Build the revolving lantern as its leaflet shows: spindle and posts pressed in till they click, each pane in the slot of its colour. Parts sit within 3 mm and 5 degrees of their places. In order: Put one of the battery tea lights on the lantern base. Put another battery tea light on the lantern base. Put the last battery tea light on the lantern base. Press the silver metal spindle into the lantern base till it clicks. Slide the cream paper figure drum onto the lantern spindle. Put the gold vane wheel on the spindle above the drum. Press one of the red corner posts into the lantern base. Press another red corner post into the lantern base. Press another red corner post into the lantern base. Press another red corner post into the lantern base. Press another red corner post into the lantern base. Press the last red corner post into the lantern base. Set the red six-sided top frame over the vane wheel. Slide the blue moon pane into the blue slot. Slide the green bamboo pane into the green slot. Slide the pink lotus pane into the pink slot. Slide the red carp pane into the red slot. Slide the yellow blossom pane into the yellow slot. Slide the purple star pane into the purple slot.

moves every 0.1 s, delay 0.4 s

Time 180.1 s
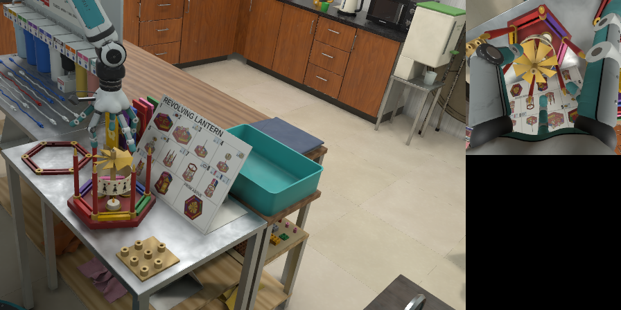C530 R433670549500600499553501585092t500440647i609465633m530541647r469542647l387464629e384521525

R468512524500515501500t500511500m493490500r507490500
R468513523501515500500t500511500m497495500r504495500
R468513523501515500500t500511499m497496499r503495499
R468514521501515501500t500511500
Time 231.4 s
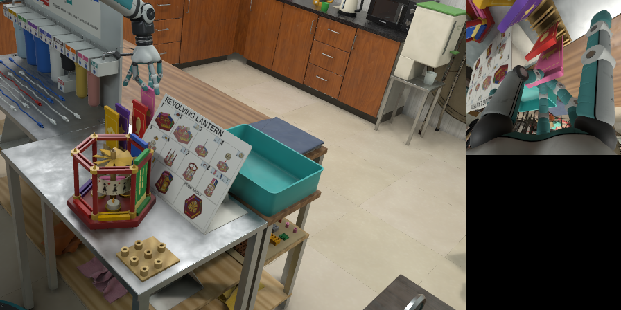C530 R450665635516597484573500569007t500488645i599468640m506510646r493510645l407470643e385562568

R508467490503519500500
R507468489503519500500
R505470488503519500500
R503472486503519500500t500524483m490480485r510481486
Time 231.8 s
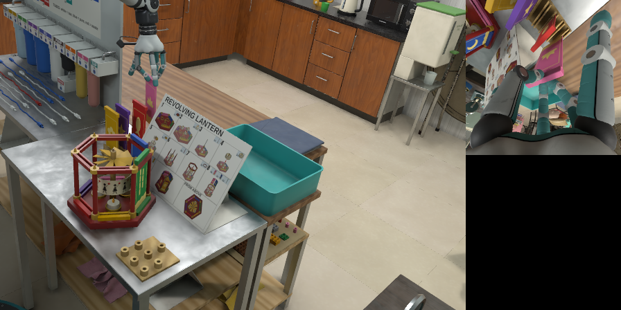C530 R453655633514598485584496555007t500488645i599468640m506510646r493510645l410471645e386558565

R501474485503519501500
R498477483503519501500
R495479481502519501500
R493482478502518502500
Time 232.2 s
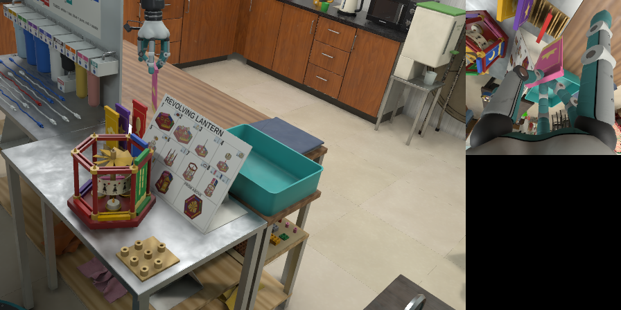C530 R456640628510599486597494525007t500488645i599468640m506510646r493510645l410471645e387550560

R490485477502518502500
R489488474502519502500
R488490472501519503500
R488492469501519503500
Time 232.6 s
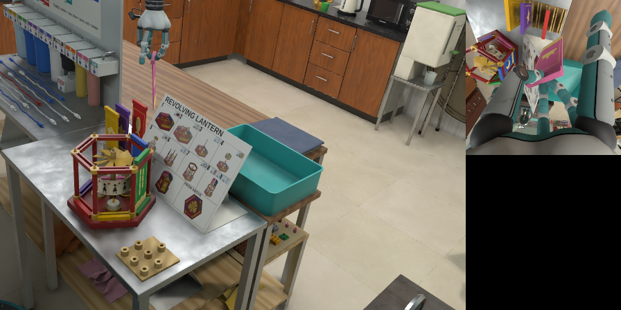C530 R455632623506599488600494501007t500488645i599468640m506510646r493510645l410471645e386543556

R489494468500519502500
R490495466500519502500
R490496466500519503500
R491497465500519503500
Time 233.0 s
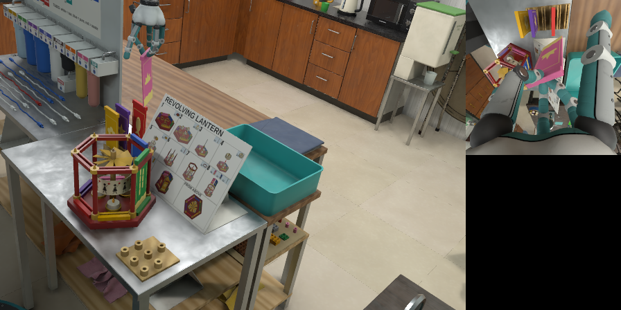C530 R449627612500600490596498473007t500488645i599468640m506510646r493510645l410471645e382533548

R492498464499519503500
R492499463499519503500
R492500464499518503500m491479485r509480486
R493500464498518502500
